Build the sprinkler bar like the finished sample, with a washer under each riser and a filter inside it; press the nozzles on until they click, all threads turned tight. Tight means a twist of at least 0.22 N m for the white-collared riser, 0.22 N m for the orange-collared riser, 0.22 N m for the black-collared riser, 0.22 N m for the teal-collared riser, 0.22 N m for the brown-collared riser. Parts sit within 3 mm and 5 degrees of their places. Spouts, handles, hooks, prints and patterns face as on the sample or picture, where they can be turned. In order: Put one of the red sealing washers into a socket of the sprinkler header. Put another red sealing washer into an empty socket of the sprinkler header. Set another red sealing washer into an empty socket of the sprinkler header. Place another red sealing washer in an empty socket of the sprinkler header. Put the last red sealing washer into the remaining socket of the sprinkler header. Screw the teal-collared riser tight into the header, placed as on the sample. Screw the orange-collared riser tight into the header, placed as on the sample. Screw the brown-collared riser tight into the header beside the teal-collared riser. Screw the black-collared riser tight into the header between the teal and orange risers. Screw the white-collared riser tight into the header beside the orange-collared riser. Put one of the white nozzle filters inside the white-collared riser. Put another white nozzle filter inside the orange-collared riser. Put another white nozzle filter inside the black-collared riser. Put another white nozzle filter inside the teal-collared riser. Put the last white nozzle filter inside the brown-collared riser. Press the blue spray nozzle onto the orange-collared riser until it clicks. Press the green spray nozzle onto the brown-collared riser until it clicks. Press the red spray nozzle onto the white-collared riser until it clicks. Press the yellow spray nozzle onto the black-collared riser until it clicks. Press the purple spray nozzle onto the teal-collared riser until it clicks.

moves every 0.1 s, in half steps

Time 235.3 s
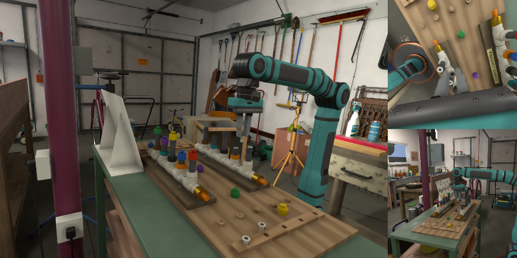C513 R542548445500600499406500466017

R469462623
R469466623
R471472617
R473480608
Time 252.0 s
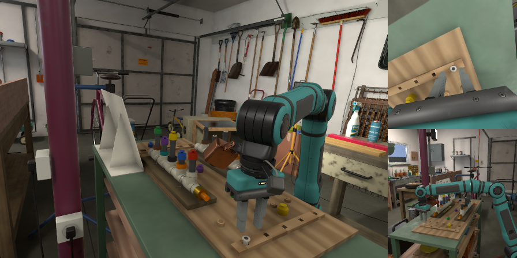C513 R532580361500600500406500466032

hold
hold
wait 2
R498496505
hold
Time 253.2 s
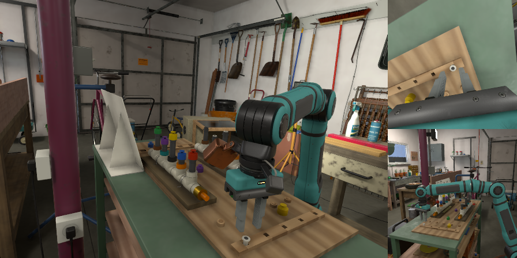C513 R532580362500600500406500466032

R498534505
R500532504
R501522502
R501514502
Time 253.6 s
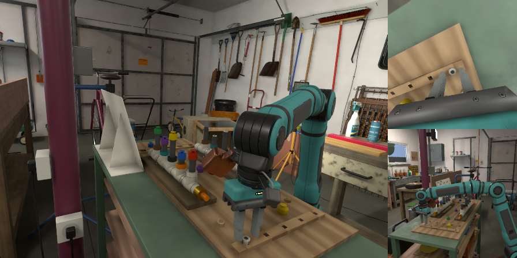C513 R532586362500600500406500466032

hold
hold
hold
R502496504500500500483
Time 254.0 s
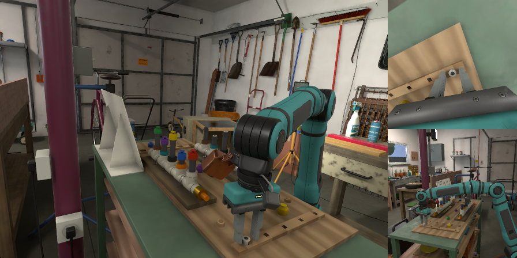C513 R532587362500600500406500466032

hold
hold
hold
R499494503
R499470503500500500497
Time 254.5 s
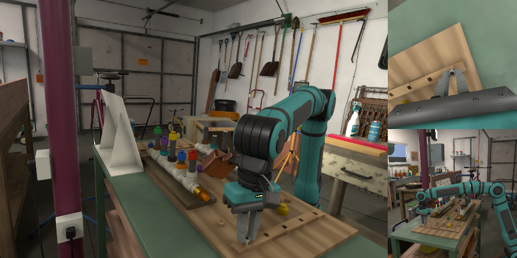C513 R532587362500600500406500466017

R499442507
R498418529
R497408555
R493412583
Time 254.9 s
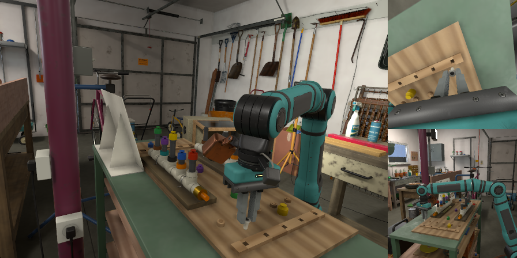C513 R531575366500600500406500466017

R490424602
R488438616
R489448622
R488454625
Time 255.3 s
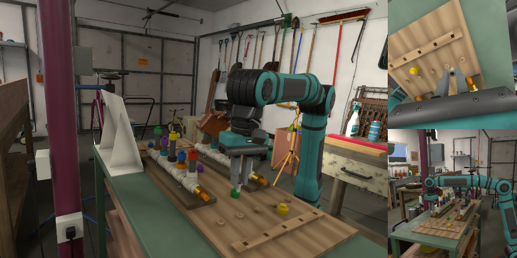C513 R529563385500600500406500466017

R486458626
R486460626
R489464627
R490466629
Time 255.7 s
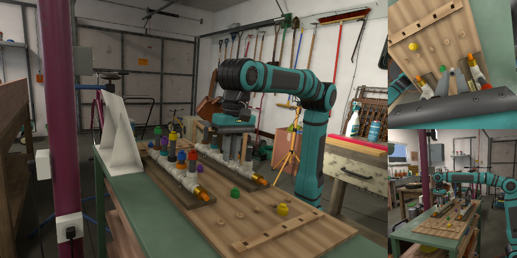C513 R526556407500600500406500466017

R490468629
R487470628
R487472628
R488476629
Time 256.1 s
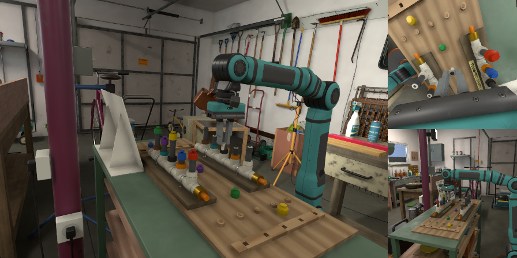C513 R524551430500600499406500466017

R488476629
R488478629
R488478629
R488480629
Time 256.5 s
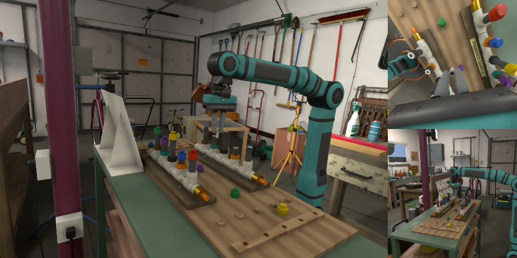C513 R521548453500600499406500466017

R488480629
R488484629
R486484630
R488486629
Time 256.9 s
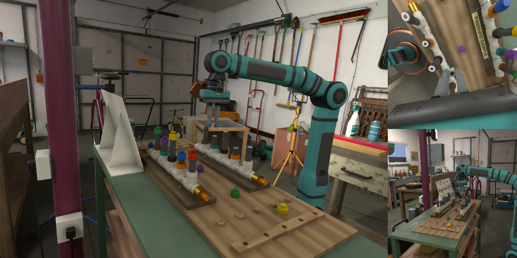C513 R519545476500600499406500466017

R488490629
R489494622
R488498612
R491504588
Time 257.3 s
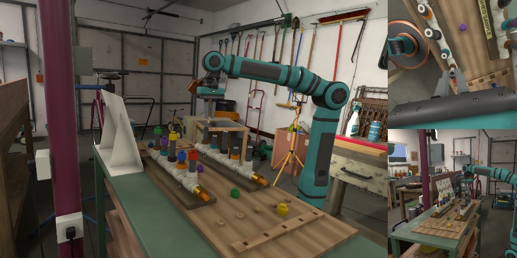C513 R517544498500600499406500466017

R493510561
R497512532
R500510513
hold
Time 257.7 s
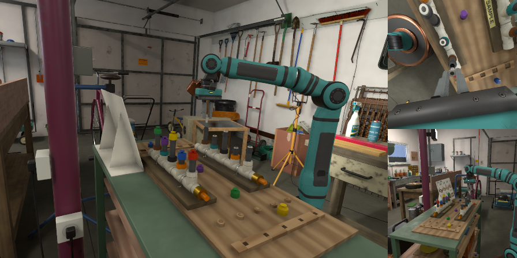C513 R515546507500600500406500466017

hold
R504498498
hold
hold
hold
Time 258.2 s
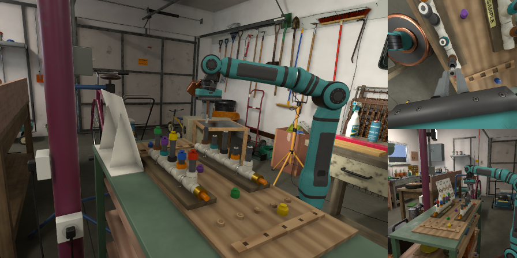C513 R515546507500600500406500466017

hold
hold
R504498498
R505500496
hold
R504498498
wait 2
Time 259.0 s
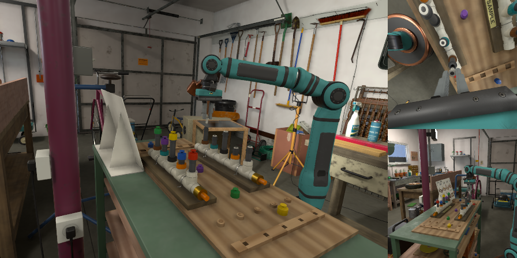C513 R516546506500600500406500466017

R503508501
R503520501
R503528501
R502528499
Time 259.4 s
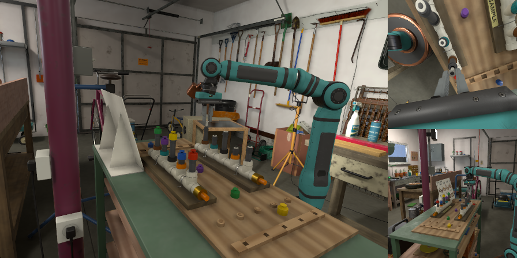C513 R516550506500600500406500466017

R502528499
R502524499
R503520501
R503514501
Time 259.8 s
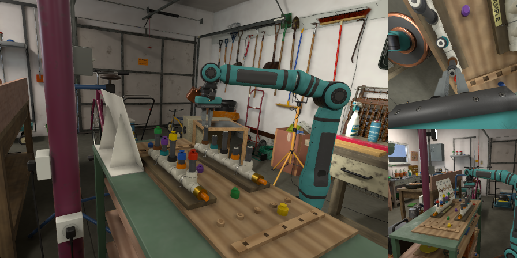C513 R515555506500600500406500466017

hold
hold
R504498498
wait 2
R502498499500500500526
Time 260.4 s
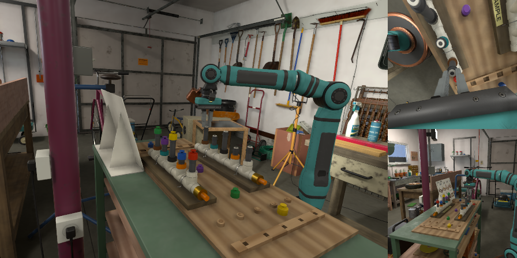C513 R516555506500600500406500466017

hold
hold
hold
R503494501
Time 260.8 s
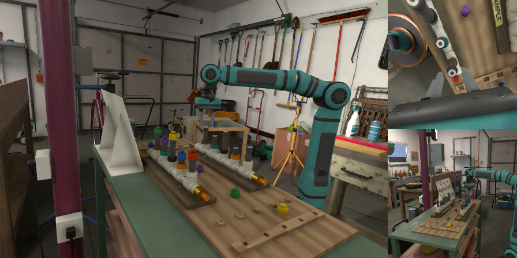C513 R515556506500600500406500466043

R495482504
R485470509
R455474521
R425490533
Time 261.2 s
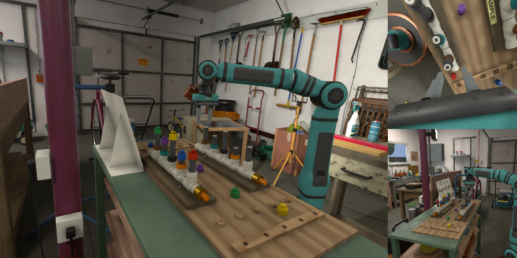C513 R510552508500600500406500466043

R401508544
R392518549
R391524549
R391528549
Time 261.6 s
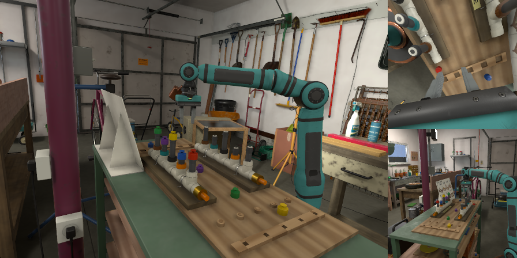C513 R491555517501600500406501466043

R391532549
R392536549
R394540548
R395544545
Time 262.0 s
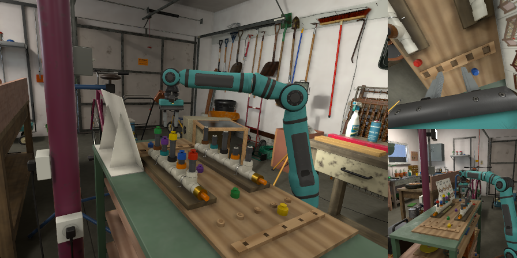C513 R473561524501600500406500466043

R398548546
R400554545
R411558540
R425560533
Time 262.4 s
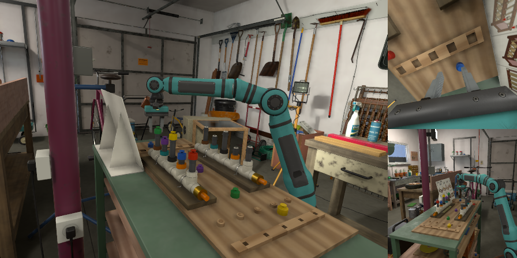C513 R453573533501600500406501466043

R451554523
R473544513
R491526504
R498512501
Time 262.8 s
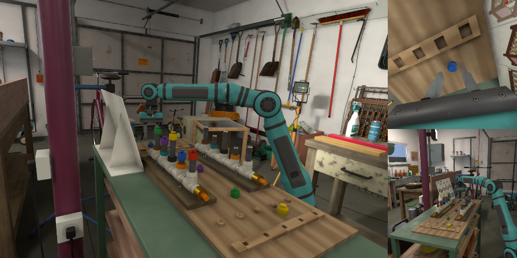C513 R447580536500600500406500466043

R502504499
hold
hold
hold
R503518501
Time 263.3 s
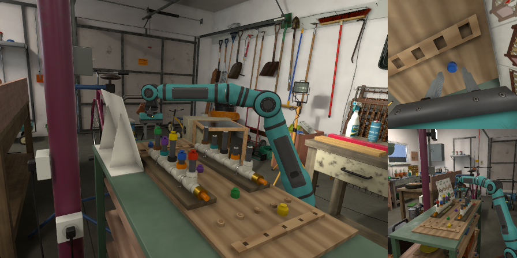C513 R447581536500600500406500466043

R504536500
R504548500
R504542498
R502532499
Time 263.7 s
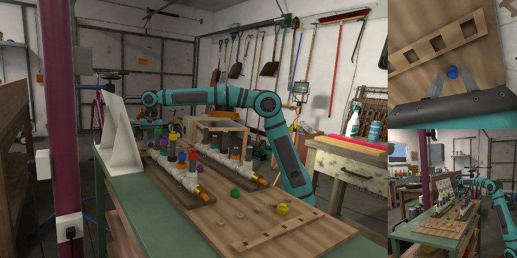C513 R447589536500600500406500466043

R502520499
hold
hold
R503498501
hold
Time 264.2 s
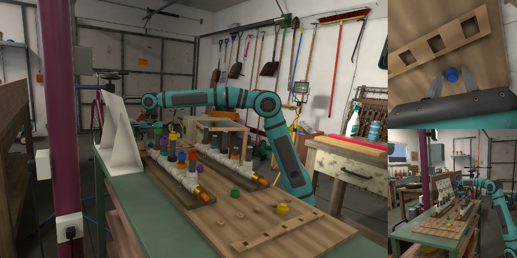C513 R447592536500600500406500466043

hold
R504496498500500500460
R504496498500500500460
R504496498500500500461
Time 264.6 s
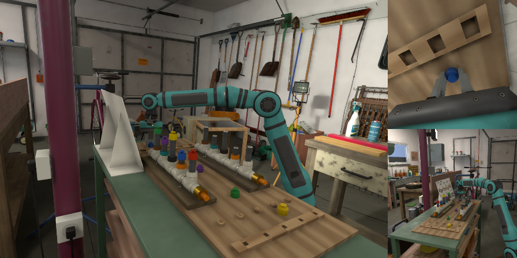C513 R447592536500600500406500466028

hold
R502492499
R505470497
R512442492
R531418477
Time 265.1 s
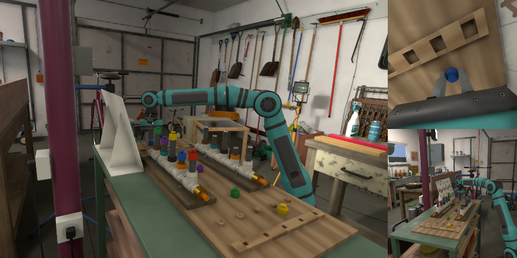C513 R448587535500600500406500466028

R554406459
R573408444
R585418436
R590430429
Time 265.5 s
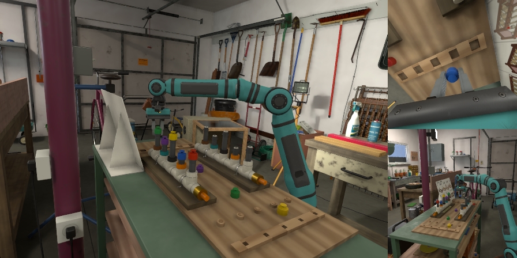C513 R459572527500600500406500466028

R594436427
R597440423
R598444423
R600450422
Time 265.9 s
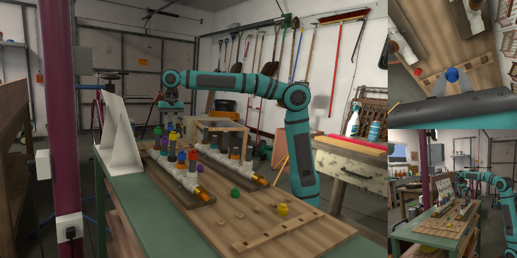C513 R476562513500600500406500466028

R600452422
R602458421
R602460421
R602464421
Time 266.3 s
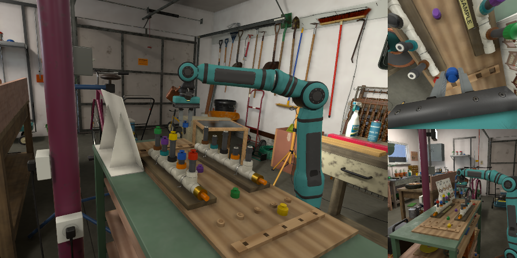C513 R494554499500600500406500466028

R603466418
R605470417
R605472417
R605478417
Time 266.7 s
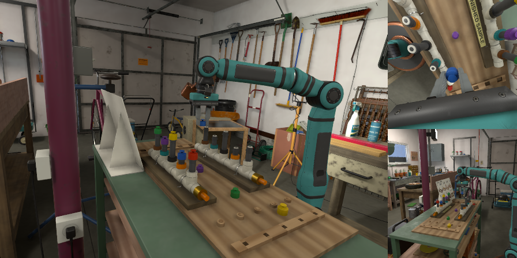C513 R512549485500600501406500466028

R605484417
R605492417
R603502418
R595518424
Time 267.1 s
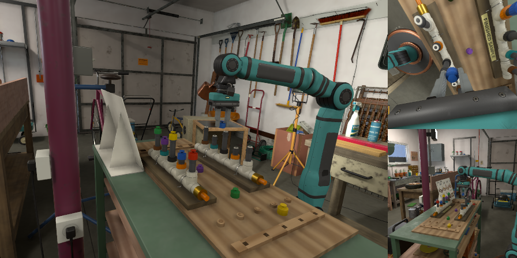C513 R530547470500600501406500466028

R583534437
R558542455
R533540476
R513530490
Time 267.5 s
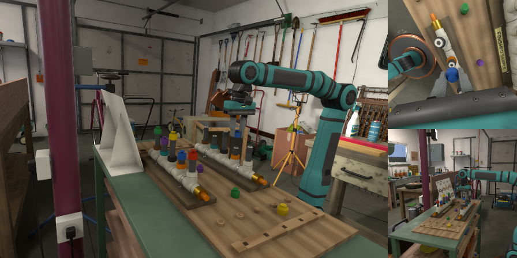C513 R542554461500600500406500466028

R505518497
hold
R503502501
hold
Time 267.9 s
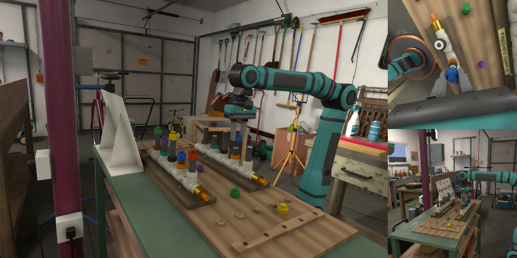C513 R542557461500600500406500466028

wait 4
R501498502
hold
hold
hold
R501512502
R502526504
R500534504
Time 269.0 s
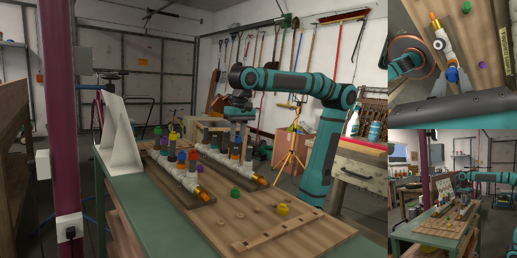C513 R542559461500600500406501466028

R501530502
R501524502
R503516501
R503510501
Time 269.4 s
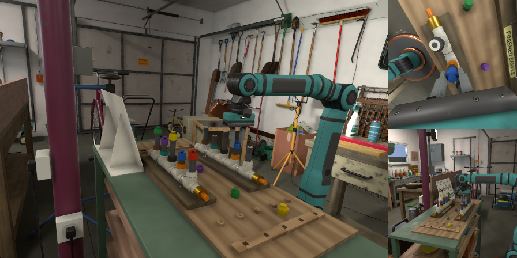C513 R542564461500600500406500466028

R502508499
hold
R502508499500500500500
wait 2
R502506504
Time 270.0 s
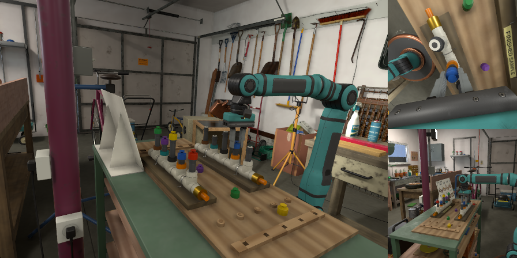C513 R542564461500600500406500466028

R502502504
R504502503
R505502502
R505502497
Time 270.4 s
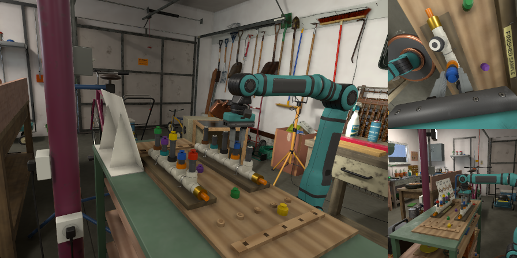C513 R542564461500600499406500466028

R503502496
R500502496
R496502497
R496502502
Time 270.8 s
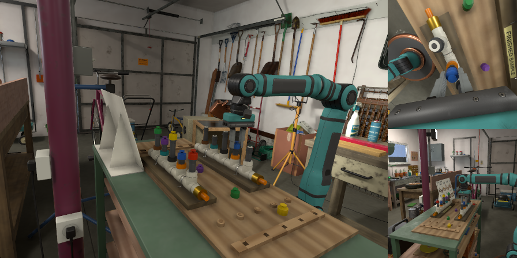C513 R542564461500600500406500466028

R498500505
R501500506
R503500505
R504502503
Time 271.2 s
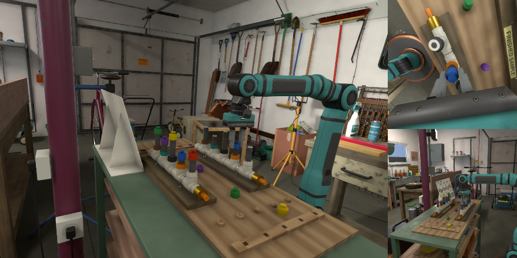C513 R542564461500600499406500466028

R503506501
hold
hold
hold
R503514501
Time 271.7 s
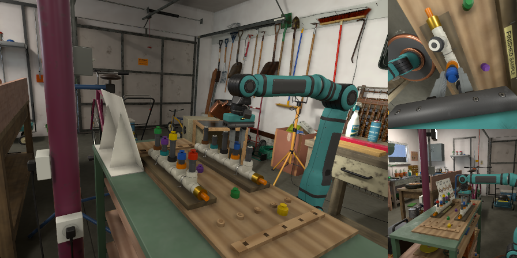C513 R542565461500600500406500466028

R503522501
R501528502
R501530502
R501530502
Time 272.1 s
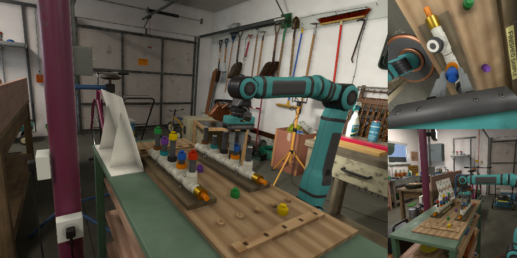C513 R542567461500600499406499466028

hold
R501514502
R501506502
R501498502
R501494502
hold
hold
R503498501
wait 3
R503498501500500500515
hold
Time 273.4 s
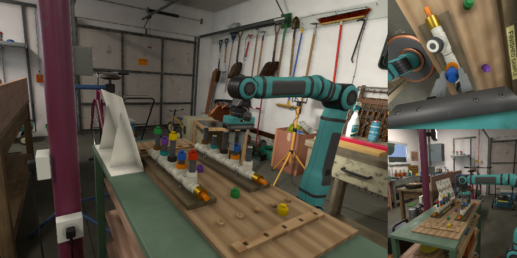C513 R542567461500600500406500466028

hold
hold
R501496502
R501474502
R502448499
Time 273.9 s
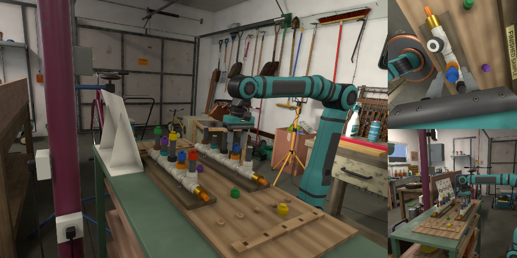C513 R542566461500600500406500466043

R500428480
R495426456
R490448423
R488478395
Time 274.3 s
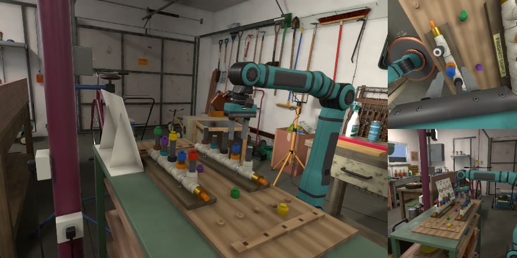C513 R541554454500600500406500466043

R485512379
R485536374
R485558383
R487574393
